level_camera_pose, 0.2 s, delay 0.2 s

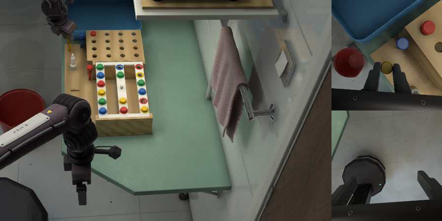R -107 1254 800, 0 100 0, 10 0 -99, 110. L -252 1484 1629, 19 94 28, 82 0 -57, 22. Base. Camera 2317, 7 76 65, 100 -9 0
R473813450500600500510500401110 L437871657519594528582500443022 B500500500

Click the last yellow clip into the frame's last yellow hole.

L436867656520594528582500443000
